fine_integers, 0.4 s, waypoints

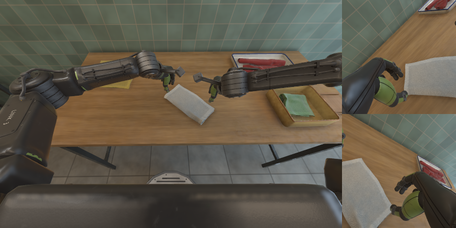R 469 -186 112, 8 4 -100, 95 -29 7, 34, tips 15 22 124, 24 71 125, 6 72 125, -10 40 66, -21 39 60. L 532 7 111, 2 -10 -99, -95 30 -5, 35, tips 15 -22 124, 24 -71 125, 6 -72 125, -10 -40 66, -22 -39 59. Base. Head 0 57. Camera 93 -1 546, 54 0 -84, 0 -100 0
46886,-18571,11221,25104,18553,1435,3429,1532,2225,12420,2382,7123,12544,639,7184,12522,-985,3988,6596,-2146,3870,5988,53198,714,11088,18227,-25008,1438,3463,1520,-2192,12393,2383,-7123,12513,637,-7188,12487,-957,-4039,6585,-2160,-3925,5928,0,0,0,-17,9987

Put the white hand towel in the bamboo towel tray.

50607,-19632,12587,22443,22653,1097,3456,1551,2157,12431,2384,7117,12547,637,7210,12520,-989,3983,6586,-2123,3868,5998,50498,274,12494,21594,-21647,1253,3460,1537,-2201,12394,2394,-7159,12456,644,-7223,12472,-957,-4040,6598,-2145,-3926,5932,2,23,0,-23,9986
